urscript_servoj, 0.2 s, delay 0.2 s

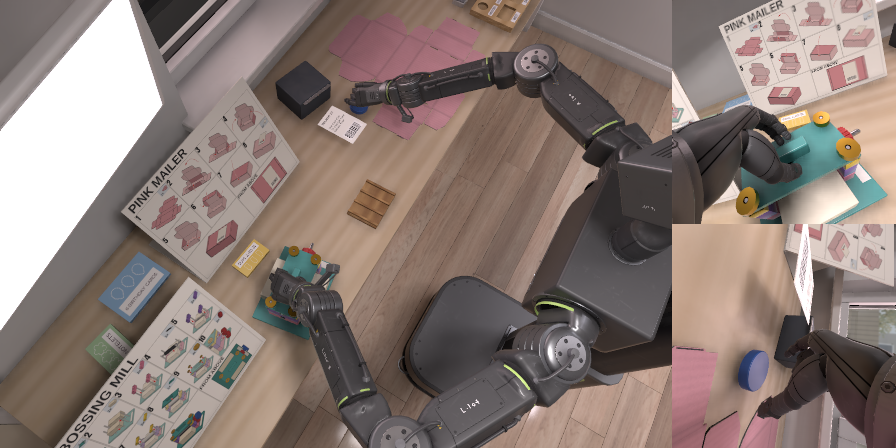R joints 84 37 -113 67 35 -23 17, 720 -276 54, 50 -47 -73, 68 73 0, 49, tips 13 -2 105, 13 81 106, 6 37 62, -8 34 55, -18 33 50. L joints 104 67 -121 105 63 -35 73, 563 291 119, 7 -34 -94, -98 -20 0, 34, tips 13 -16 105, 20 -62 105, 5 -63 106, -8 -34 55, -18 -33 50. Torso joints 680. Base. Camera 339 505 1178, 19 -34 -92, -84 -53 2
servoj([1.4637, 0.6520, -1.9726, 1.1729, 0.6155, -0.3981, 0.2896]) # right
rq_move(101) # right
set_thumb([0.013, -0.002, 0.105]) # right
set_index([0.013, 0.081, 0.106]) # right
set_middle([0.006, 0.037, 0.062]) # right
set_ring([-0.008, 0.034, 0.055]) # right
set_little([-0.018, 0.033, 0.050]) # right
servoj([1.8100, 1.1669, -2.1177, 1.8342, 1.0953, -0.6083, 1.2704]) # left
rq_move(146) # left
set_thumb([0.013, -0.016, 0.105]) # left
set_index([0.020, -0.062, 0.105]) # left
set_middle([0.005, -0.063, 0.106]) # left
set_ring([-0.008, -0.034, 0.055]) # left
set_little([-0.018, -0.033, 0.050]) # left
set_torso([0.680])
set_base([0.000, 0.000, 0.0000])

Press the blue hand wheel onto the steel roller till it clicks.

servoj([1.4348, 0.6381, -1.9604, 1.1425, 0.5933, -0.3846, 0.3000]) # right
set_thumb([0.012, -0.002, 0.105]) # right
set_index([0.013, 0.080, 0.105]) # right
set_little([-0.018, 0.033, 0.049]) # right
rq_move(147) # left
set_thumb([0.013, -0.015, 0.105]) # left
set_index([0.020, -0.063, 0.105]) # left
set_ring([-0.008, -0.034, 0.056]) # left
set_little([-0.017, -0.032, 0.050]) # left
